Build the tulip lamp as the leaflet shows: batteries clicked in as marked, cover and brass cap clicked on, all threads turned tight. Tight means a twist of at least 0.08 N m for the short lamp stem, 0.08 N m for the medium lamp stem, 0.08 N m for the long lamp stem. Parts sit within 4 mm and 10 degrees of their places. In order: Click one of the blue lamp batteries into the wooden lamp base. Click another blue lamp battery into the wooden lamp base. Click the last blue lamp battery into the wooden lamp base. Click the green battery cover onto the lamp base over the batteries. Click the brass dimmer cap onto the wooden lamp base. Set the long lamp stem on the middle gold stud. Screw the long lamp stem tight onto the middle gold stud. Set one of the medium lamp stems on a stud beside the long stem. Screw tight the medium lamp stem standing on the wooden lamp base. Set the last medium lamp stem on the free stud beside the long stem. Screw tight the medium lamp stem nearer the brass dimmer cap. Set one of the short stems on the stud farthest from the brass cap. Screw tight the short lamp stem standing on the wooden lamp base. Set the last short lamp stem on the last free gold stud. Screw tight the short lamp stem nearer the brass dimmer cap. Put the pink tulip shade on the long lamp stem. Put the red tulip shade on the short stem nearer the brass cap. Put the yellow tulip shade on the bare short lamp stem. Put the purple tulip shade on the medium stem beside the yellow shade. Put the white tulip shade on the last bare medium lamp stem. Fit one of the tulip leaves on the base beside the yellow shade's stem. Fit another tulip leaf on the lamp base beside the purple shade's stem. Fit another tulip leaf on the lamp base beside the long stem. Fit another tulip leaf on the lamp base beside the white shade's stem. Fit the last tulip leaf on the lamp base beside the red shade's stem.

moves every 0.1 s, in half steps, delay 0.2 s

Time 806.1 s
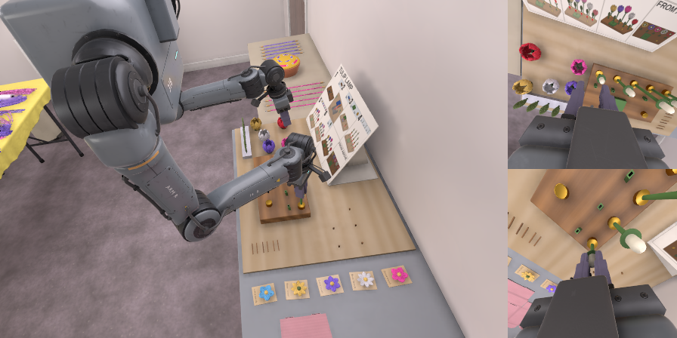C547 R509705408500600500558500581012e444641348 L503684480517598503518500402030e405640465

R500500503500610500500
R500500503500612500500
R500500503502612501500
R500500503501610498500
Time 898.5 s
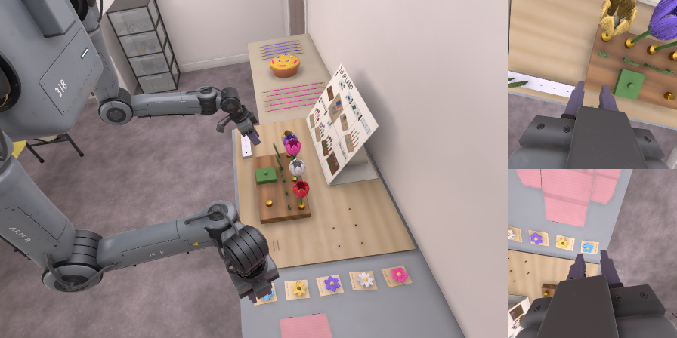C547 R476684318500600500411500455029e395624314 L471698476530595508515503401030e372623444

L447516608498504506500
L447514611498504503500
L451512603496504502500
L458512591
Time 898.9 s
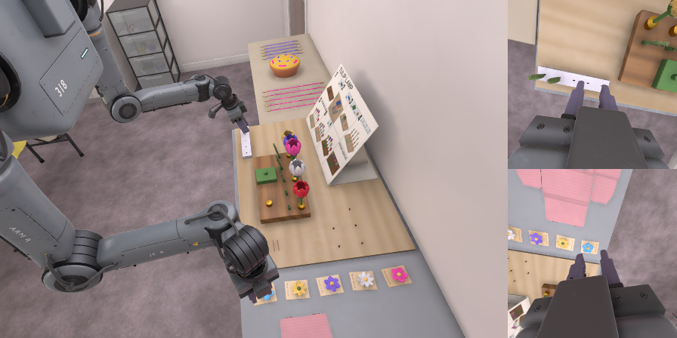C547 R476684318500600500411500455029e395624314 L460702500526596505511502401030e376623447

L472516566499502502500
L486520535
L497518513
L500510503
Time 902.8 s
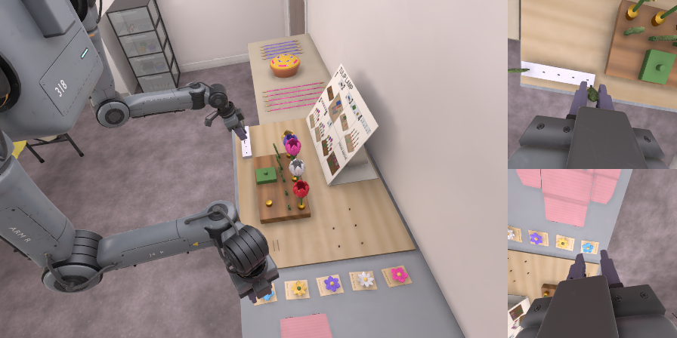C547 R476684318500600500411500455029e395624314 L460700479529595505509503400021e366622439

L547496393500500493500
L558502396499500492500
L567506400498502493500
L573508405498502493500
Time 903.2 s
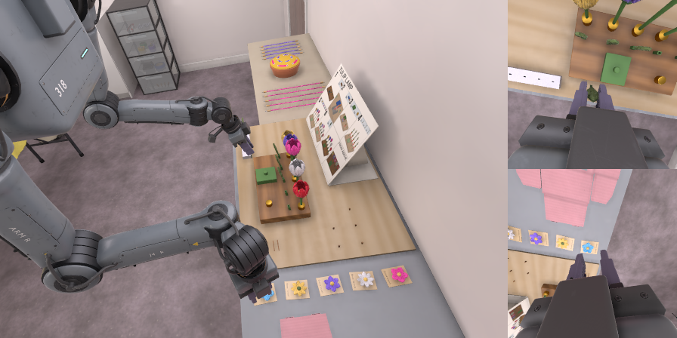C547 R476684318500600500411500455029e395624314 L470699454534594506509503400021e365622439

L575510406499500492500
L572510407499500492500
L565508416498502493500
L554508430498502493500
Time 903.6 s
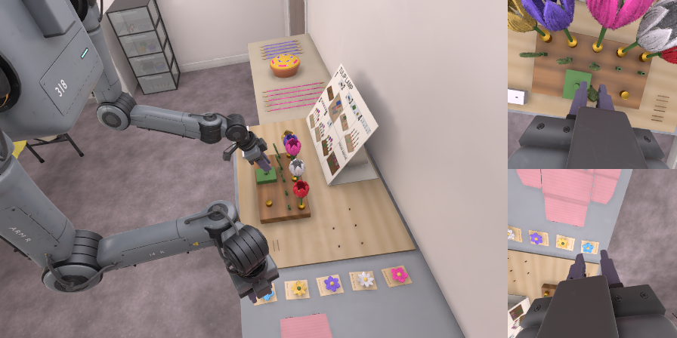C547 R476684318500600500411500455029e395624314 L486701433539592505509501400021e379624436

L535514458
L516520482
L505514496
hold
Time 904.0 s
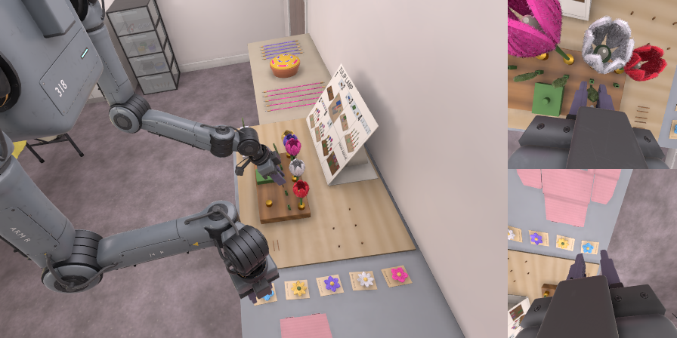C547 R476684318500600500411500455029e395624314 L495704423542591504508500400021e388624433

hold
hold
hold
L502508501498488496500
L502516501498478493500
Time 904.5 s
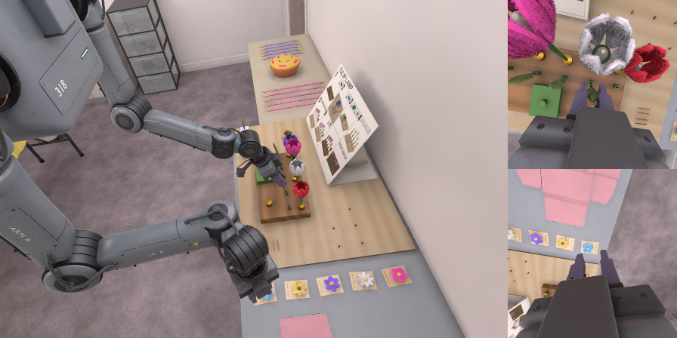C547 R476684318500600500411500455029e395624314 L495705423542591503508500400021e388624432

L503520500499484494500
L504520501
L504522501
L506522499
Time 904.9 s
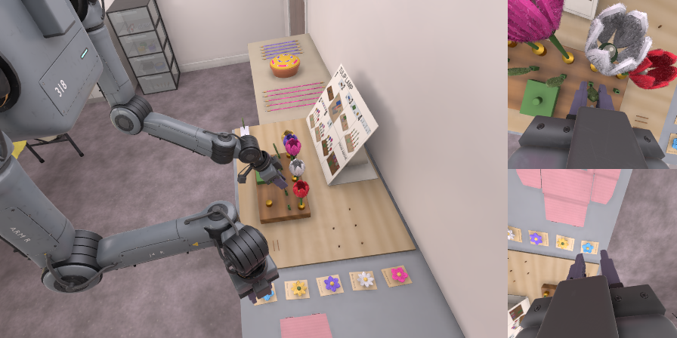C547 R476684318500600500411500455029e395624314 L495709423545589507519499402021e389623430

L503520500
L503516500
L502510501
hold
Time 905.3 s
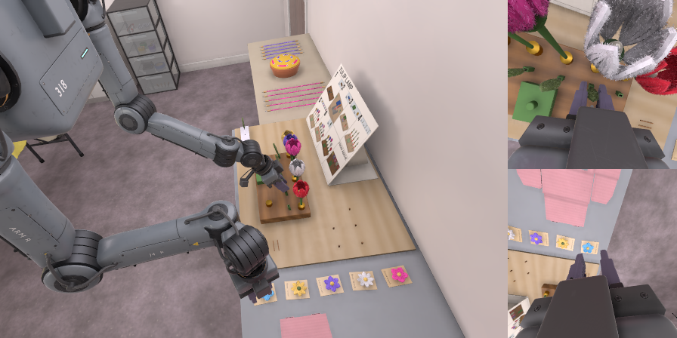C547 R476684318500600500411500455029e395624314 L496713423545589507519499402021e392623430

hold
L500502500500498500513
hold
hold
hold
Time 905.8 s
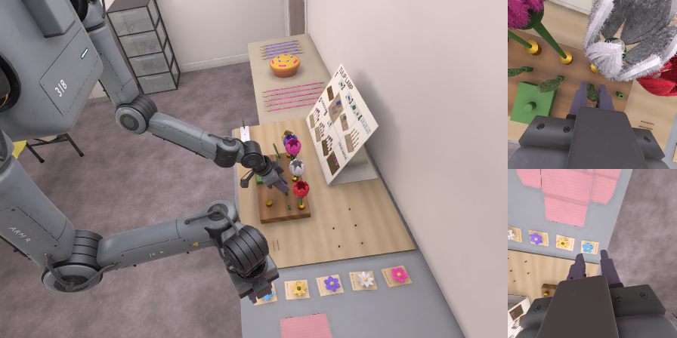C547 R476684318500600500411500455029e395624314 L497714423545589507519498402021e393623430

hold
hold
L496490499
L487474497
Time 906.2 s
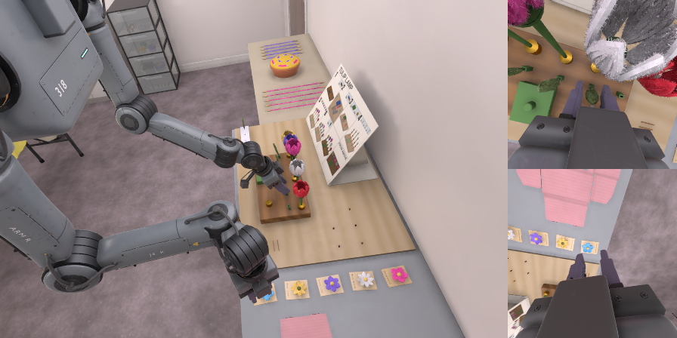C547 R476684318500600500411500455029e395624314 L497714423545589508520499402034e394623429

L478456499
L472438496
L478422496
L490410497
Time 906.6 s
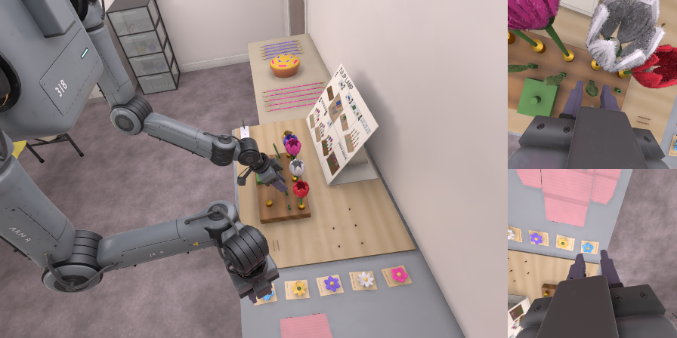C547 R476684318500600500411500455029e395624314 L494708423545589508520499402034e388623430

L500406500
L502412501
L500432500
L500456500
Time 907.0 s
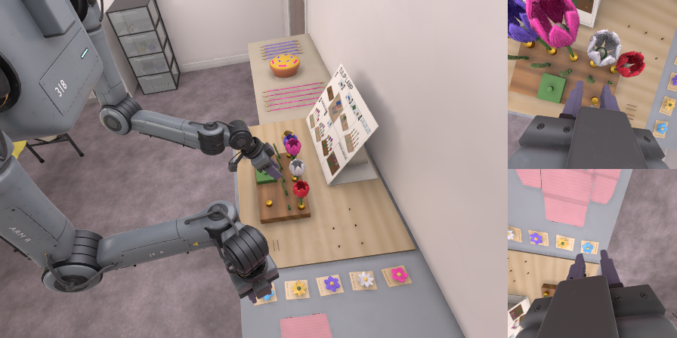C547 R476684318500600500411500455029e395624314 L491687422545589507519498402034e380624433

L503474500
hold
hold
hold
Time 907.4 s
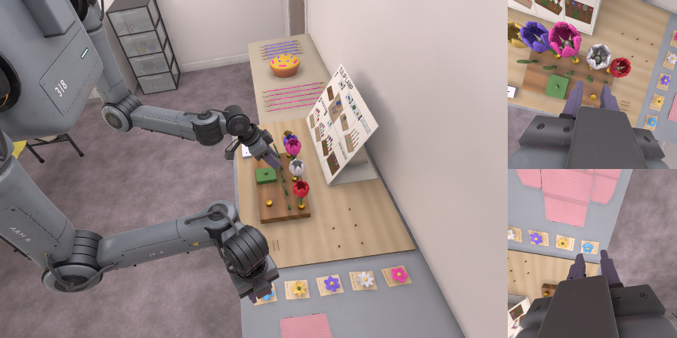C547 R476684318500600500411500455029e395624314 L491678422545589508520498402034e381624435

hold
L500500500 B500502500
B501507500
B501514500
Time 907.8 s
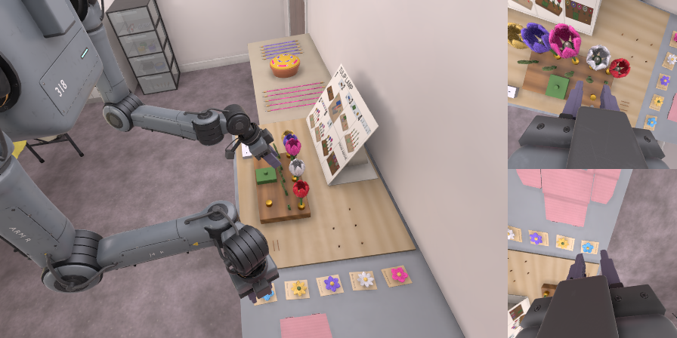C547 R476684318500600500411500455029e395624315 L491678422545589508520498402034e381624436

B502522500
B503530500
B503537500
B503543500
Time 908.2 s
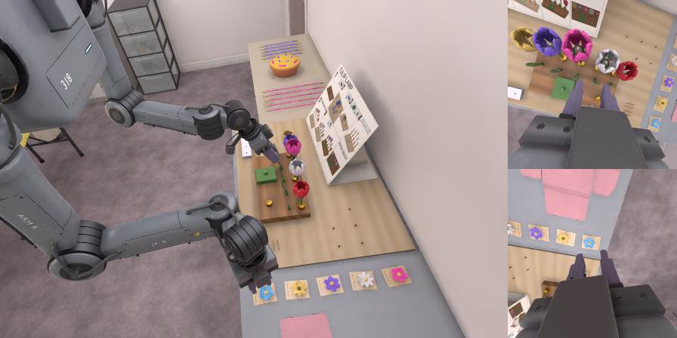C547 R476684325500600500411500455029e395624320 L491678429545589508520499402034e381624441

B504548500
B505553500
B505558500
B505562500
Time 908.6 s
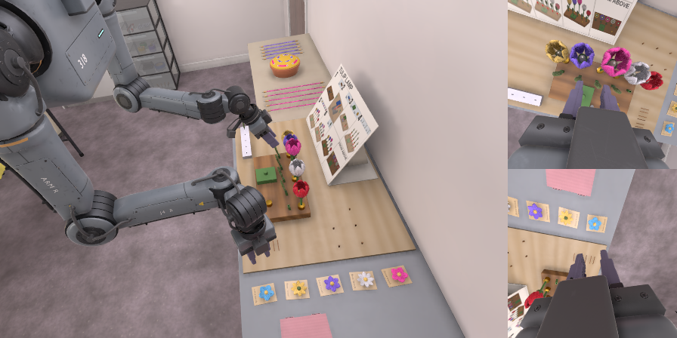C547 R476684349500600500411500455029e395624345 L491678453545589508520499402034e381624466

B506565500
B506567500
B506569499
B506569499
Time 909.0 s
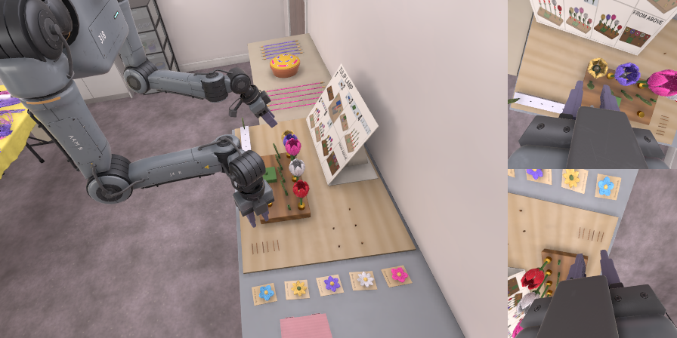C547 R476684378500600500411500455029e395624374 L491678482545589508520499402034e381624495

B506569500
B506568500
B505566500
B505563500
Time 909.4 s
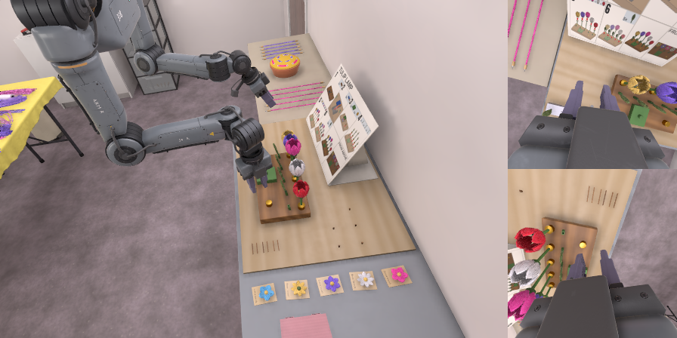C547 R476684409500600500411500455029e395624405 L491678513545589508519499402034e381624526

B505559500
B505555500
B504550500
B504545500
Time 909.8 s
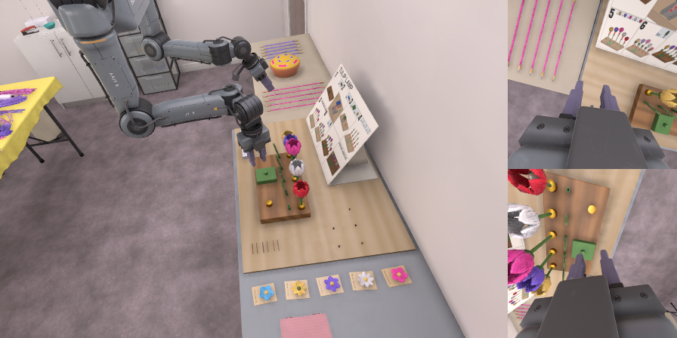C547 R476684436500600500411500455029e394624432 L491678540545589508519499402034e381624553

B504539500
B503532500
L500500497 B502525500
B501518500
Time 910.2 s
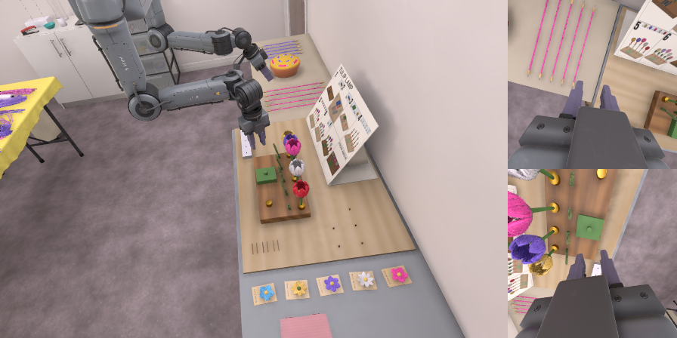C547 R476684452500600500411500455029e394624447 L491678556545589508519499402034e381624568

B501511500
hold
hold
hold
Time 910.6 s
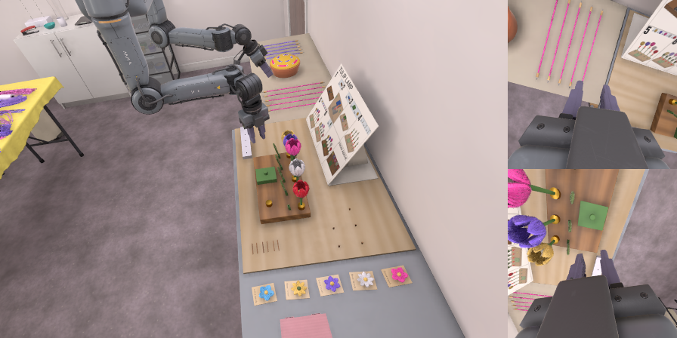C547 R476684459500600500411500455029e394624456 L490678563545589508519499402034e381624577

hold
hold
hold
R492504517498492499500 L495504516498496506500
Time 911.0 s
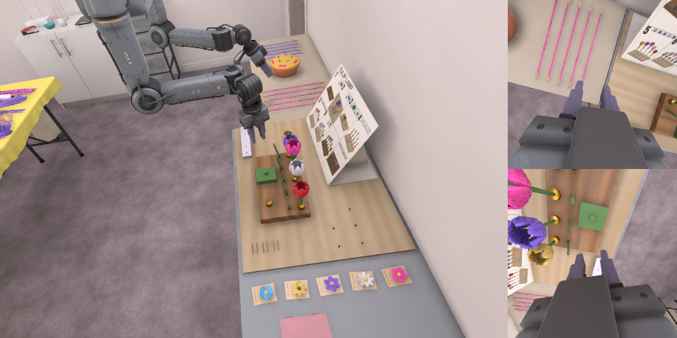C547 R476684459500600500411500455029e394624455 L490678563545589508519499402034e381624577

R486512537497482498500 L488506539497490513500
R476520564496468495500 L479510567496484522500
R468524584495458494500 L471516586492478530500
R463528598493454492500 L465518597489476534500
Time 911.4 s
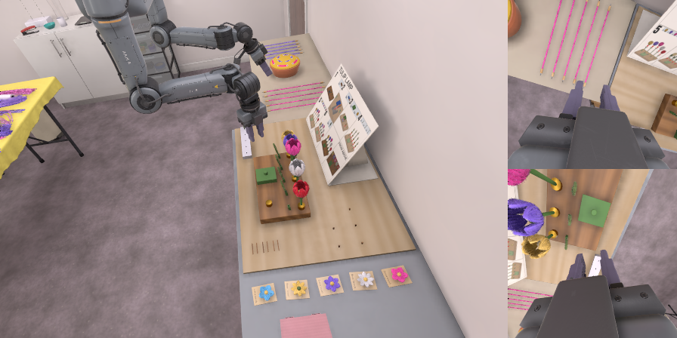C547 R474686464502600498416501446029e393624457 L489679569538592508525499403034e382624577

R462530602495450491500 L467516598489474534500
R461530603495448491500 L470514588490476530500
R461530603495450491500 L475512572490482525500
R463530600496450489500 L483508548491488518500
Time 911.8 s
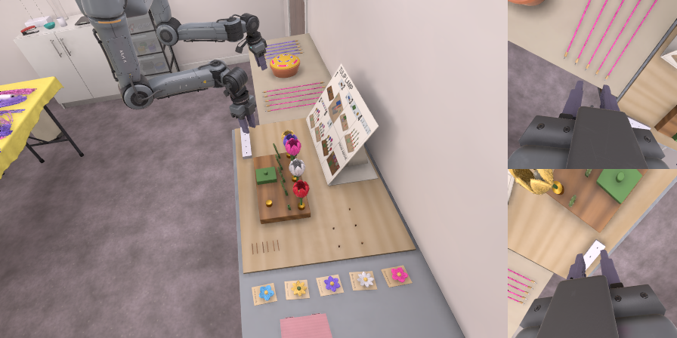C547 R464693489510599496446502416029e381623464 L481683592510599504545499411034e389624582

R462528605496450489500 L491504531494492511500
R462528605496450489500 L495502514
R463528600497452490500
R467526588497456490500
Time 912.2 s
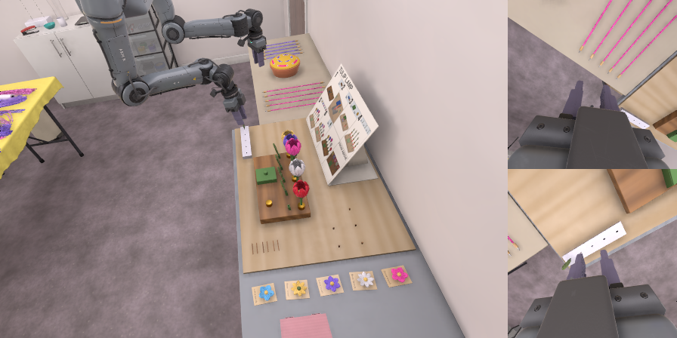C547 R456700513520598497482501402029e378622468 L478684600500600500550500414034e392624584

R475522572499464492500 L500500500500498500500
R487522543501480496500
R499522517500492500500 L500500500500500500500
R503514502500498500500
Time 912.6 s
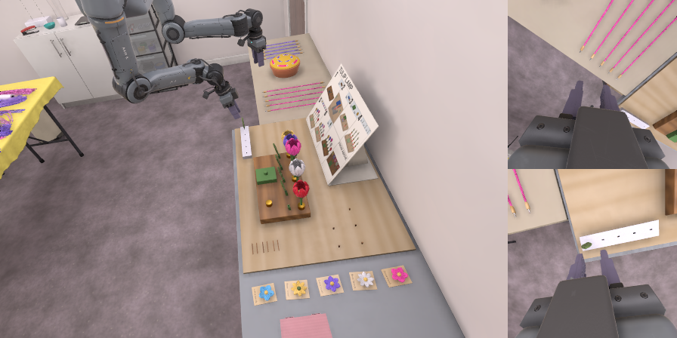C547 R450705528526597502508500400029e378622471 L478684600500600500551500414034e392624584

hold
hold
R500500500
R502502501
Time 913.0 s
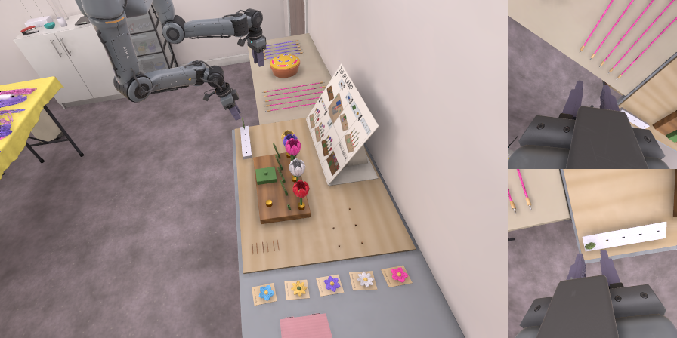C547 R450707529526597502509500400029e379622472 L478684600500600500551500414034e392624584

R508514503
R514526505
R515538504
R513546503
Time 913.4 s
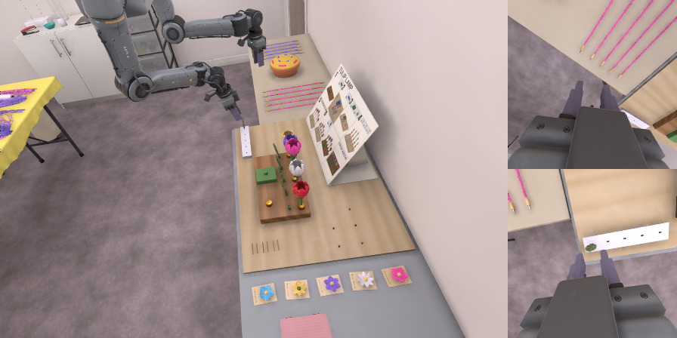C547 R452710529526597502509500400029e380622474 L478684600500600500551500414034e392624584

R512542501
R509534502
R507526500
R504520501e517502498
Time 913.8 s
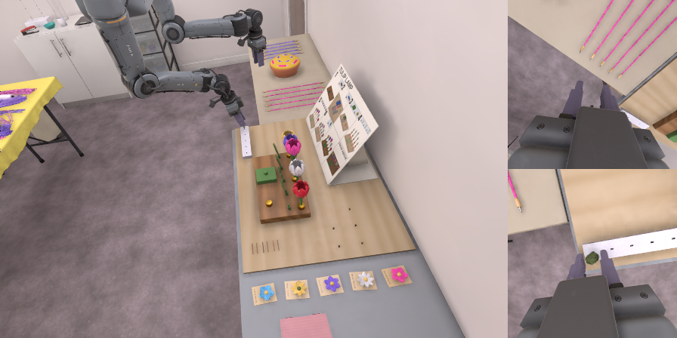C547 R455719530526597502509500400029e384622477 L478684600500600500551500414034e392624584

R503510500
hold
hold
R500500500500500500489
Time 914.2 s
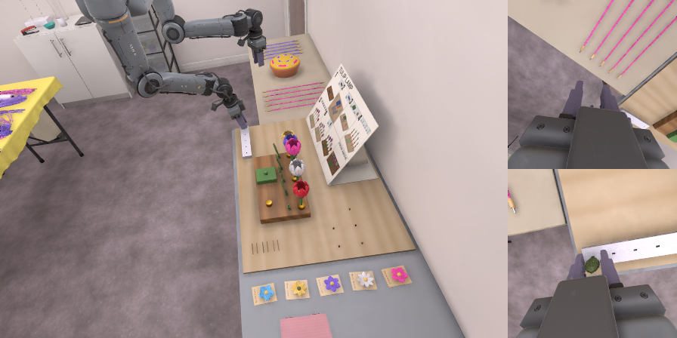C547 R455722530526597502509500400029e387622477 L478684599500600500551500414034e392624584

R500500500
hold
hold
hold
hold
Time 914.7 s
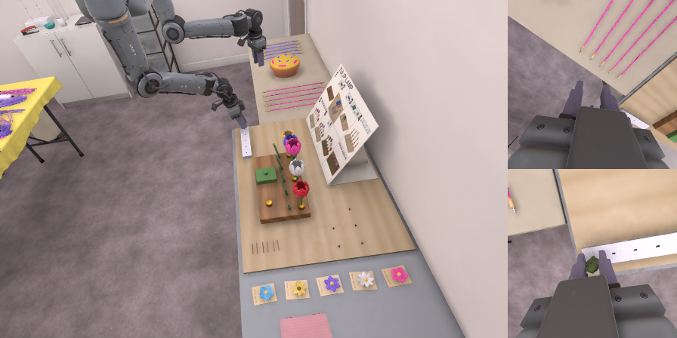C547 R455722530526597502509500400022e387622477 L478684600500600500551500414034e392624584

hold
hold
R500478500
R500454497
R501438483
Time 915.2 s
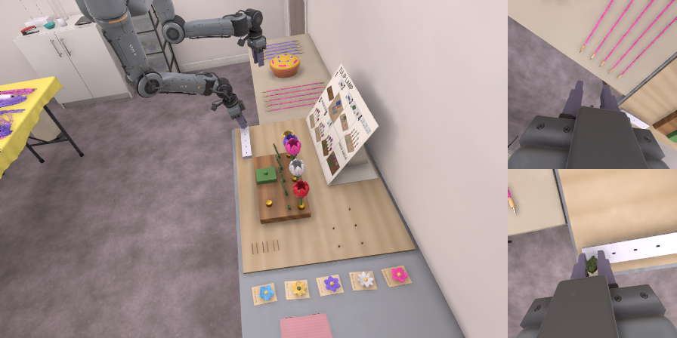C547 R455721530526597502509500400020e387622477 L478684600500600500551500414034e392624584

R504432462
R505442431
R507456402503500500500
R510464386
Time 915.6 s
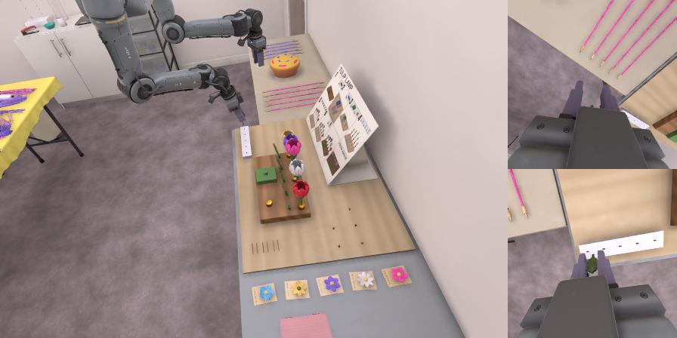C547 R456707524526597503509500400020e382622470 L478684600500600500551500414034e392624584

R509464383501500498500
R511464385502498497500 L502500501
R511464385504498498500
R512464386
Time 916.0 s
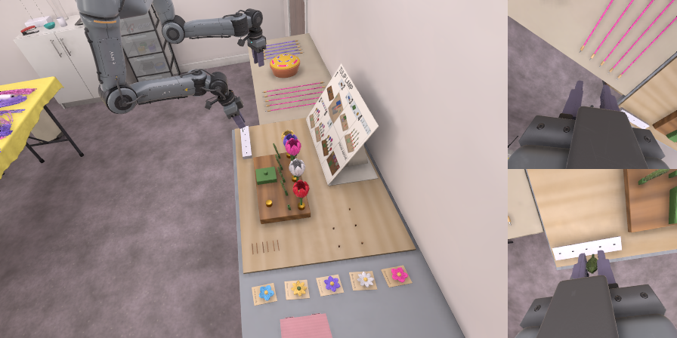C547 R458698496527596505509502400020e368619453 L478684600500600500551500414034e392624584

R516468388503500500500
R522476386502500497500
R529484384
R538498385501500496500
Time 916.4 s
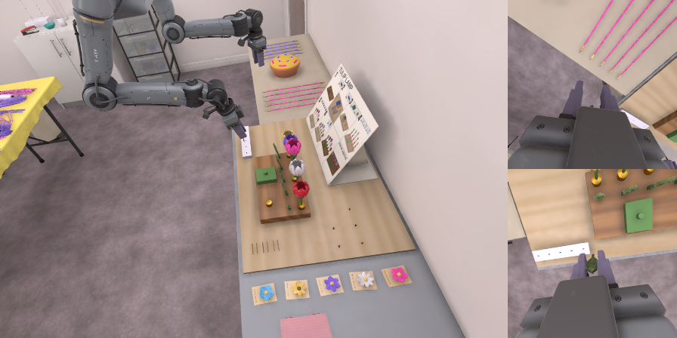C547 R461691474528596507510505401020e360616455 L478684600500600500551500414034e392624584

R550510389500502493500
R556518394499502494500
R561522395498500493500
R563524395499500492500
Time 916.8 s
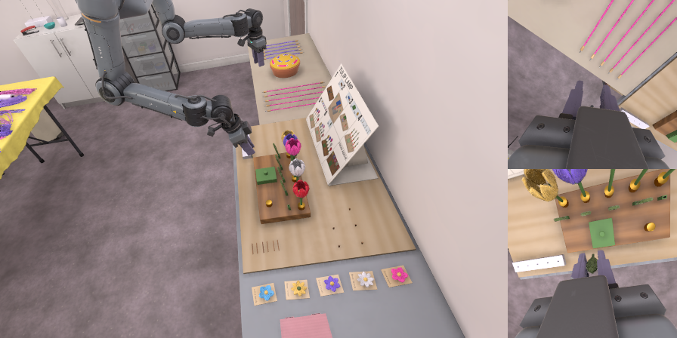C547 R470692449531595508509505401020e367619466 L478684600500600500551500414034e392624584

R561524395499500492500
R562524396496502492500
R560524400496502492500
R554520408496502492500
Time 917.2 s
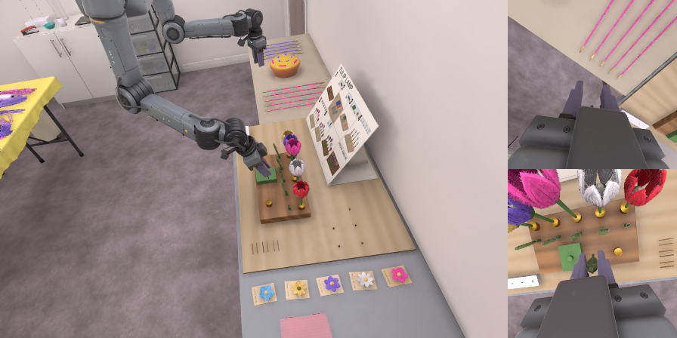C547 R484698426537593507509504401020e384623457 L478684600501600500551500414034e392624584

R544518423495502494500
R528522454
R515524481498500499500
R505516496
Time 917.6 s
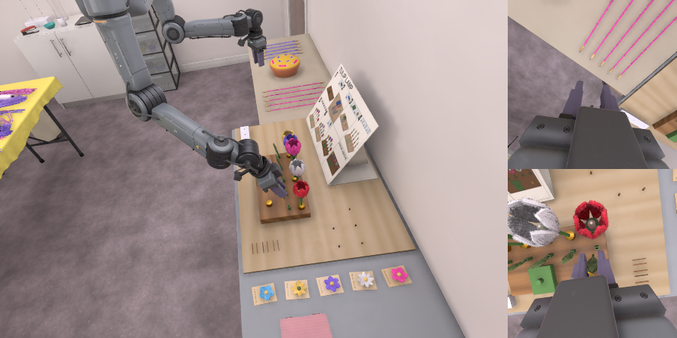C547 R496703407542591504508501400020e399622442 L478684599500600500551500414034e392624584

hold
hold
R500510503500508500500
R503518502500512500500
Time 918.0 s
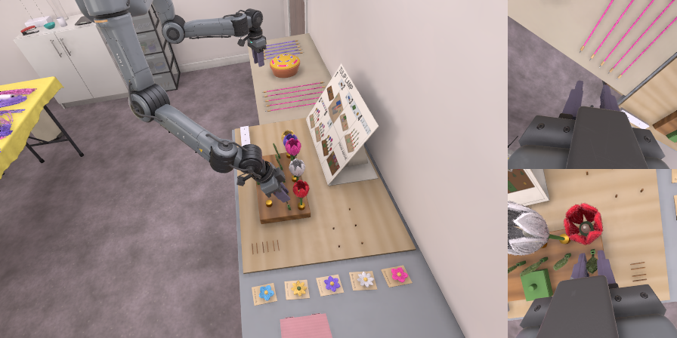C547 R496705406542591504508500400020e401622441 L478684600500600500551500414034e392624584

R505520504500508500500
R503520500
R503520500
R503520500
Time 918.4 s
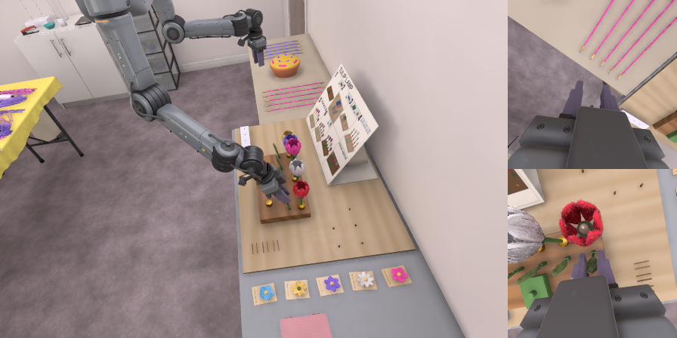C547 R497709407542591501502500400020e402622442 L478684600500600500551500414034e392624584

R504520501
R503518500
R502510501
hold
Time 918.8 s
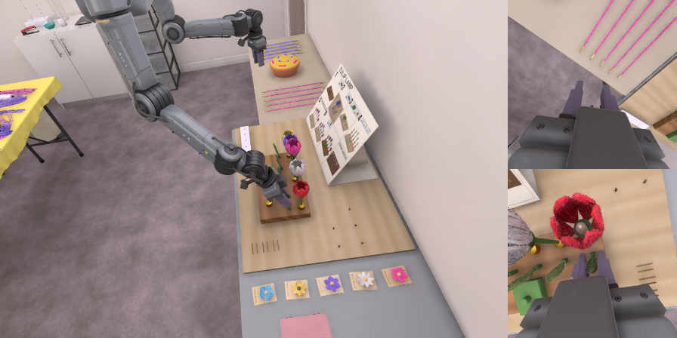C547 R498713407542591501502500400020e404621441 L478684600500600500551500414034e392624584

hold
R500500500500500500514
hold
hold
hold
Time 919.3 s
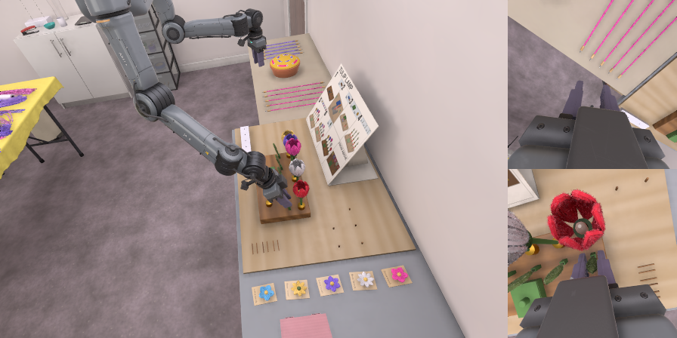C547 R498714407542591501502500400020e405621441 L478684600500600500551500414034e392624584

hold
hold
R496488499
R487470500
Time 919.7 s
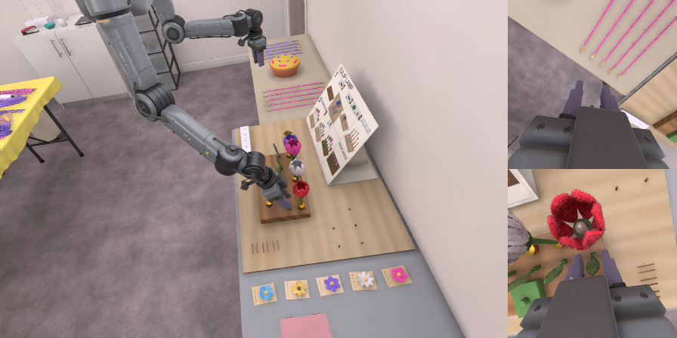C547 R498714407542591501502500400034e405621440 L478684600500600500551500414034e392624584

R477452497500502503500
R470436492500504507500e467506520
R468420483501506518500
R466406472503512535500
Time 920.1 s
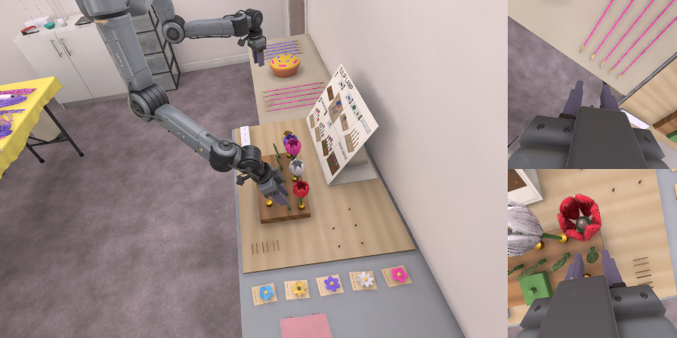C547 R494706406541591501501500400034e400622442 L478684600500600500551500414034e392624584

R466412456501516544500
R465434448501516544500
R467462452503514535500
R475484463503510525500
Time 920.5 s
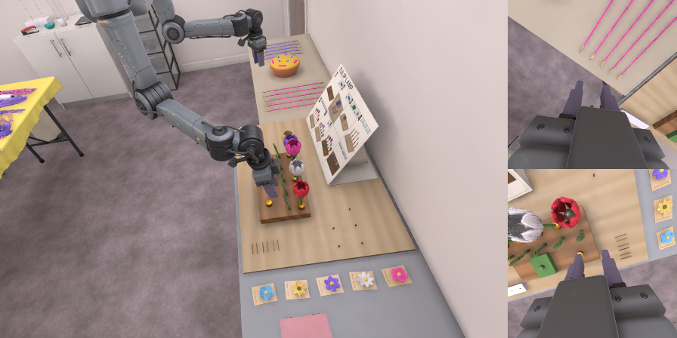C547 R486687399516599499492500400034e403622445 L478684600500600500551500414034e392624584

R484498478502504514500
R493500490
hold
hold
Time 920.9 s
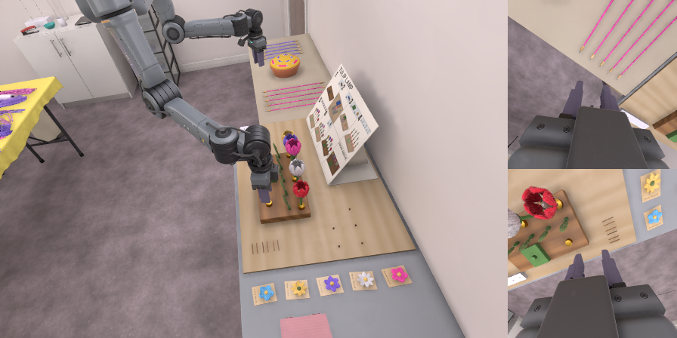C547 R481684392501600500486500401034e412620442 L478684600500600500551500414034e392624584

hold
hold
hold
hold
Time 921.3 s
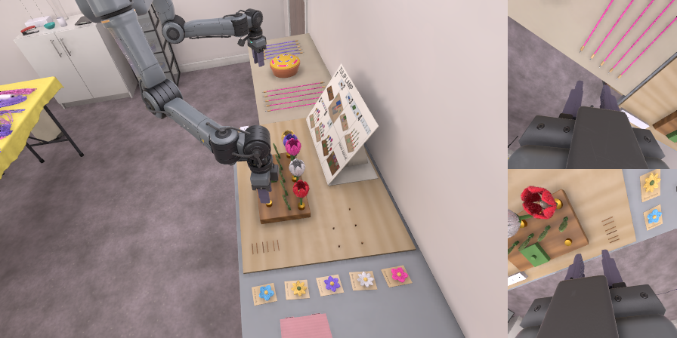C547 R482684392501600500486500401034e412620442 L478684600500600500551500414034e392624584

hold
hold
hold
hold
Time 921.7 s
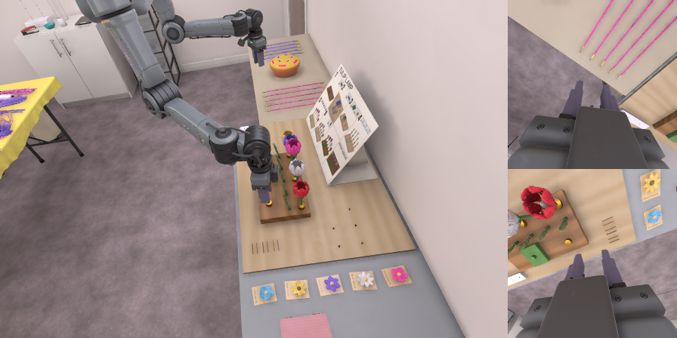C547 R482684392501600500486500401034e412620442 L478684600500600500551500414034e392624584

done
